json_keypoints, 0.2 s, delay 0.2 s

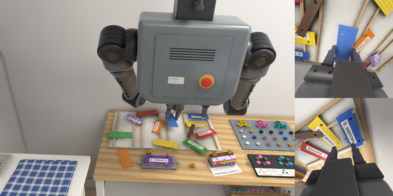R 504 -242 832, -1 -1 -100, 96 -29 -1, 47. L 438 -37 834, 2 14 -99, -18 97 13, 49. Base. Camera -809 143 1692, 86 -2 -51, 0 -100 5
{"right": {"points": [505.5, -241.5, 952.0, 472.1, -232.7, 832.4, 536.1, -251.7, 831.8]}, "left": {"points": [436.2, -53.3, 953.3, 432.2, -3.1, 839.0, 444.8, -70.6, 830.0]}, "base": [0.0, 0.0, 0.000]}

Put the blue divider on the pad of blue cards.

{"right": {"points": [547.9, -211.6, 949.8, 504.1, -212.9, 830.8, 586.1, -214.1, 828.9]}, "left": {"points": [345.5, -13.1, 973.9, 330.1, 24.2, 856.4, 367.5, -28.2, 852.5]}, "base": [-0.1, 0.0, 0.000]}
